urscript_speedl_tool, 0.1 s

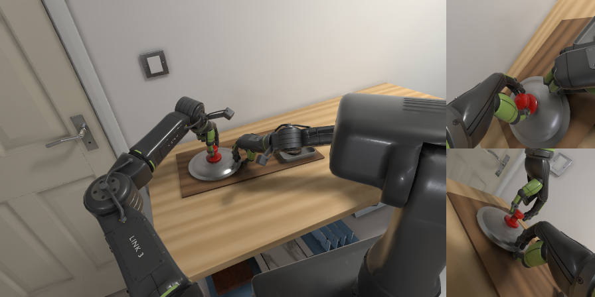R -8 502 677, -32 90 29, -69 -43 58, 8, tips 15 35 124, 23 57 124, 6 59 125, -10 41 64, -22 39 58. L -99 453 697, 0 100 -1, -12 -1 -99, 36, tips 15 -22 124, 24 -71 126, 5 -74 125, -10 -39 60, -22 -40 54. Base. Camera 531, -8 55 83, 99 14 0

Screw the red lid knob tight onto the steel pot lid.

speedl(in_tool([0.000, 0.000, 0.000, 0.00, 0.00, 0.00]), a=5) # right
rq_move(228) # right
set_thumb([0.000, 0.000, 0.000]) # right
set_index([0.000, 0.000, 0.000]) # right
set_middle([0.000, 0.000, 0.000]) # right
set_ring([0.000, 0.000, 0.000]) # right
set_little([0.000, 0.000, 0.000]) # right
speedl(in_tool([0.000, 0.000, 0.000, -0.02, 0.01, -2.03]), a=5) # left
rq_move(131) # left
set_thumb([-0.003, 0.017, 0.001]) # left
set_index([-0.010, -0.015, -0.001]) # left
set_middle([0.006, -0.012, -0.001]) # left
set_ring([0.001, 0.000, 0.019]) # left
set_little([-0.003, 0.000, 0.018]) # left
set_base([0.000, 0.000, 0.00])
